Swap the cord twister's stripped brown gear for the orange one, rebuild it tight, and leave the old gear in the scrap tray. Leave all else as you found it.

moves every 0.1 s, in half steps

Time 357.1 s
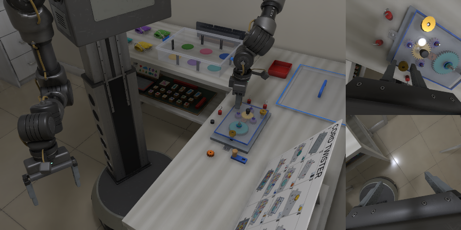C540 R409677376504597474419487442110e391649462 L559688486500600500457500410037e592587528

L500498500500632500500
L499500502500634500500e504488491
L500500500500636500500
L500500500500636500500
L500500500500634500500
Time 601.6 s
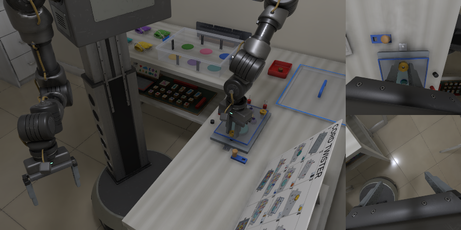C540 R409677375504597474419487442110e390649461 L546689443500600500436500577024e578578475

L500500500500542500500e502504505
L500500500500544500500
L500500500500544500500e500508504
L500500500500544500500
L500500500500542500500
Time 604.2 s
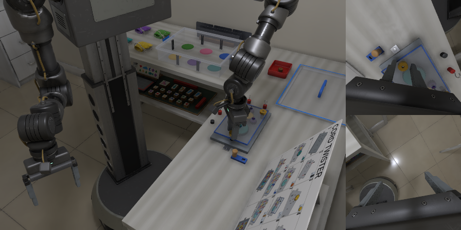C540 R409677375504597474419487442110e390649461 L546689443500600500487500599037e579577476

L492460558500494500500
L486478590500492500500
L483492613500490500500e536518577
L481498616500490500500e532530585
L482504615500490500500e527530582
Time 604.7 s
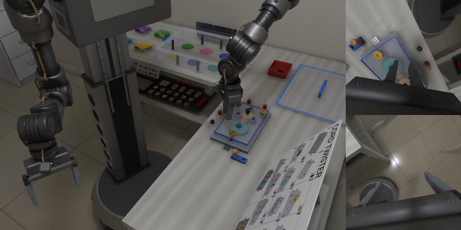C540 R409677375504597474419487442110e390649461 L543682465500600500480500598028e587577490

L481508606500490500500
L483514591502492501500e513536574
L487518569502494501500e507538567
L493516541
hold
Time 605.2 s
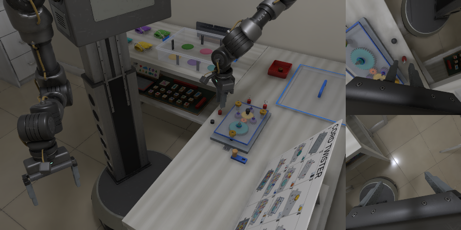C540 R409677376504597474419487442110e390649461 L540685484500600500474500597028e590584506

hold
L501500498
hold
hold
hold
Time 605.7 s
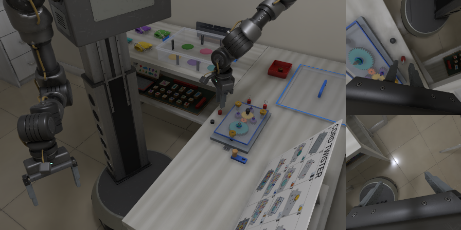C540 R409677375504597474419487442110e390649461 L540686484500600500474500597028e590585506

L502522501
L501546498
L500560500
L500556500
L502538501
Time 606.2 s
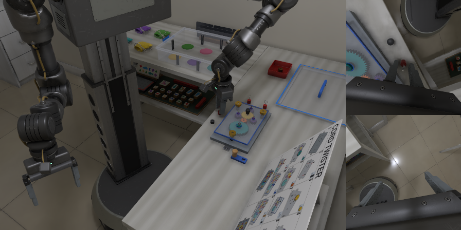C540 R409677375504597474419487442110e390649461 L540694484500600501474499597028e588591507

L500520500
hold
hold
hold
L500500500500500500472
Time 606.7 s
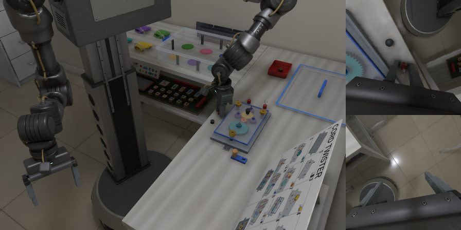C540 R409677375504597474419487442110e390649461 L540698484500600500474500597028e587593508

hold
hold
hold
hold
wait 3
L503476499500498500500
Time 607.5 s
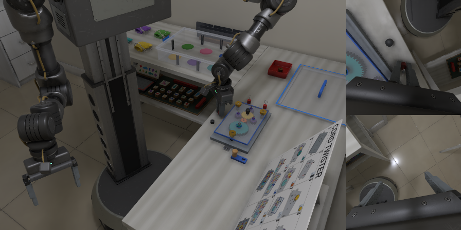C540 R409677375503597474419487442110e390649461 L540698484500600500474500597015e587593508

L509454495
L526436485500496500500
L543438477500494500500
L559448467500492500500
L565466463500490500500
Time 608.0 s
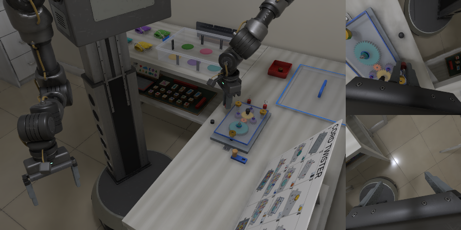C540 R409677375504597474419487442110e390649461 L548685480500600500471500596015e591582509

L559492465500490500500e508472501
L547508473
L528510482
L511506494500498500500
hold
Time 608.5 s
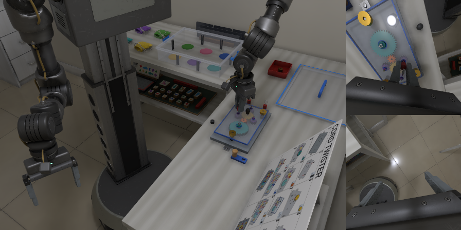C540 R409677375503597474419487442110e390649461 L557685474500600500466500594015e592579509

L499500502
hold
hold
L498502499
L498506499
L499510502
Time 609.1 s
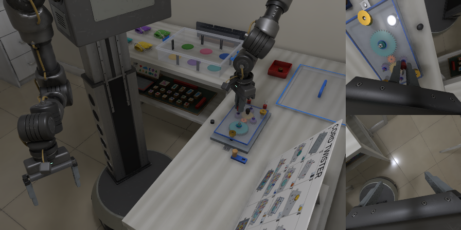C540 R409677375504597474419487442110e390649461 L557685474500600500466500594015e592579509

L499510502
L500512500
L500510500
hold
hold
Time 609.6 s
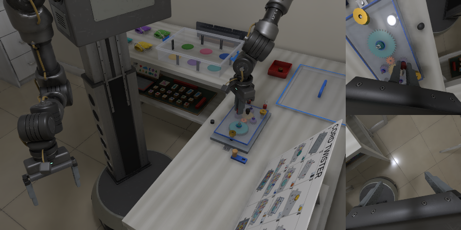C540 R409677375504597474419487442110e390649461 L557688474500600500465500594015e592581509

hold
L500502500
L500504500
L500508500
L500510500
L500514500
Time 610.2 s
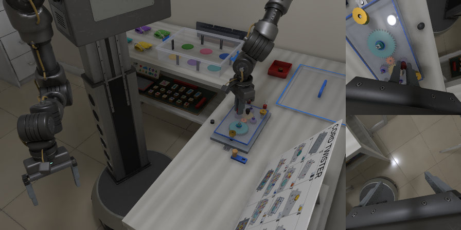C540 R408677376504597474419488442110e390649461 L557688474500600500466500594015e592581509

L500518500
L500522500
L500524500
L503502499
L502500501
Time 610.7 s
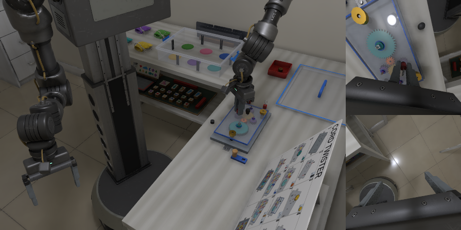C540 R408678376504597474419488442110e390649461 L557689474500600500466500594015e592581509

hold
L500498500
hold
hold
hold
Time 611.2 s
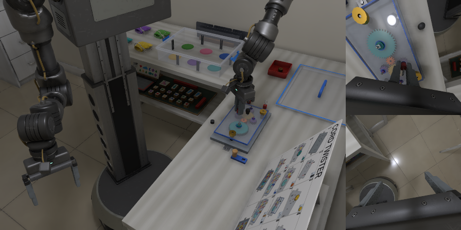C540 R409677375504597474419487442110e390649461 L557689474500600500465500594015e592581509

L500500500500500500513
hold
hold
hold
L500498500
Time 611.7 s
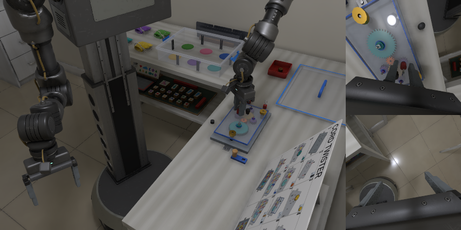C540 R409677375504597474419487442110e390649461 L557689474500600500465500594028e592581509

L500474500
L499446502
L508432517500484500500
L519438537500464500500
L537468565500438500500
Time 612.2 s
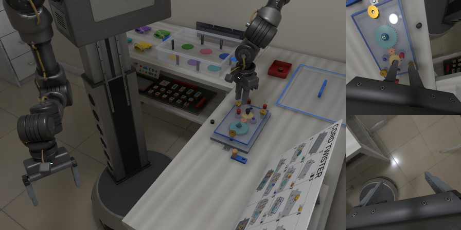C540 R409678375504597474419488442110e390649461 L559676478500600500452500588028e594574514

L549502586500416500500
L555530597502406501500e500500614
L554536590500410500500e494500602
L544538574500426500500
L532536556500442500500
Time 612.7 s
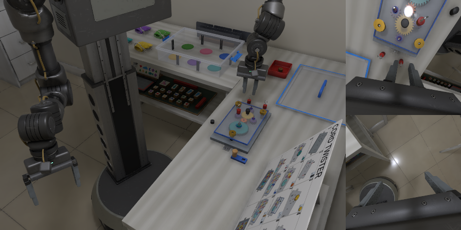C540 R409677376504597474419487442110e390649461 L572683499500600500407500536028e595573539

L518524532500466500500
L509512515
L502504501
hold
hold
